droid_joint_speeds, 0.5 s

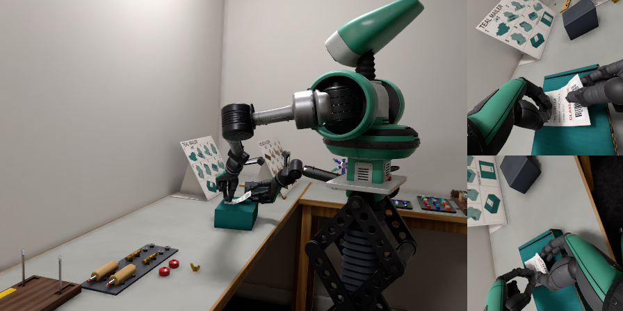R joints -12 9 -26 119 -26 -61 162, 449 -104 910, 87 41 -26, 9 -67 -74, 27, tips 15 26 124, 24 67 126, 6 69 124, -10 39 64, -21 39 58. L joints 81 19 -110 83 49 -35 51, 514 -52 884, 3 -2 -100, -79 62 -3, 0, tips 16 -42 122, 23 -54 124, 6 -55 123, -10 -41 60, -21 -40 54. Torso joints 355. Base. Camera -357 1412 1292, 50 -85 -14, -86 -51 5

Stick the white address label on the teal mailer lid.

[0.00, 0.00, 0.00, 0.02, 0.01, -0.02, -0.01, 0.69, 0.000, 0.000, 0.000, 0.000, 0.000, 0.000, 0.001, -0.002, 0.003, 0.000, 0.000, 0.003, -0.001, 0.001, 0.003, 0.00, 0.00, 0.00, 0.01, -0.01, 0.00, 0.00, 0.98, 0.000, -0.004, -0.002, 0.000, 0.002, 0.000, 0.000, 0.000, 0.000, 0.000, 0.000, 0.002, 0.000, 0.000, 0.000, 0.000, 0.000, 0.000, 0.000]
